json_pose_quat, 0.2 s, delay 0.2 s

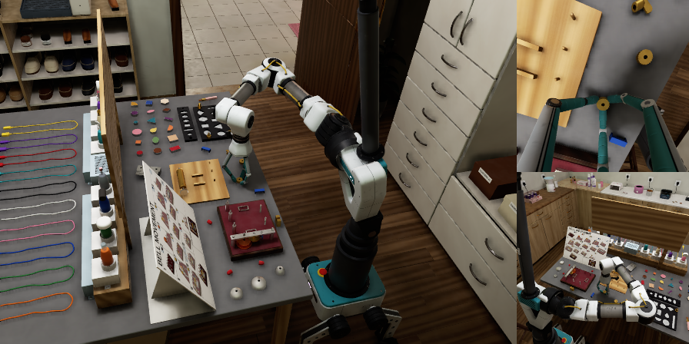R 423 -273 13, 0 0 -100, -99 17 0, 18, tips 0 -15 198, 13 8 199, -14 8 199. Base. Camera 758 982 1228, -23 -71 -67, -96 26 6
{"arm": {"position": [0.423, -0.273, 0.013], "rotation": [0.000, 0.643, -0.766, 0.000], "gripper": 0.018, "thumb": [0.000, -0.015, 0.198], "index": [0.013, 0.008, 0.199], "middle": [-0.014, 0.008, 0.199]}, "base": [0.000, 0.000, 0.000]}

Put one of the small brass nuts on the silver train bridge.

{"arm": {"position": [0.424, -0.272, 0.027], "rotation": [0.000, 0.648, -0.761, 0.000], "gripper": 0.003, "thumb": [0.000, -0.004, 0.195], "index": [-0.002, -0.001, 0.193], "middle": [0.001, -0.001, 0.193]}}
